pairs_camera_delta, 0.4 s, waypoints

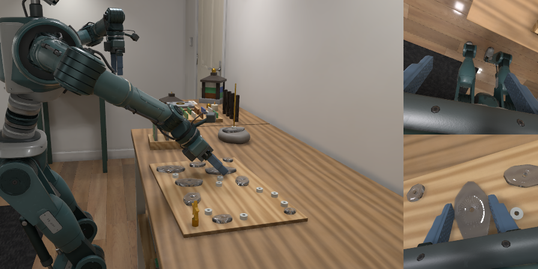R 53 93 1086, 67 66 33, 22 25 -94, 53. L -339 -254 1504, -2 97 25, 40 24 -89, 110. Base. Camera 387, 2 -97 -25

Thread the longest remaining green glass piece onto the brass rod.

R: position x=+7 y=-53 z=+14 rotation rx=+0.1 ry=-1.5 rz=-0.4 grip=-13 | L: position x=+0 y=+0 z=+0 | base forward=+0 left=+0 turn_left=+0.0
